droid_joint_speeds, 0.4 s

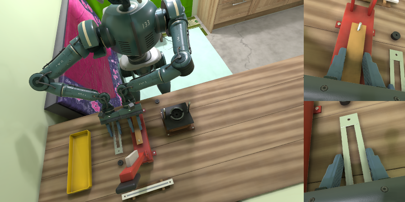R joints 72 65 -116 128 -2 -62 -79, 437 -258 16, 77 -1 -64, -1 -100 1, 41. L joints 86 -10 -109 89 38 -85 -70, 476 -128 85, 75 -1 -66, -1 -100 0, 30. Torso joints 412. Base. Camera 782 -27 803, -52 2 -85, 25 96 -13

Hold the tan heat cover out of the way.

[0.00, 0.01, 0.00, 0.01, 0.00, -0.01, 0.00, 0.51, 0.07, 0.02, 0.07, 0.06, 0.06, -0.05, -0.04, 0.80, 0.000, 0.000, 0.000, 0.000]
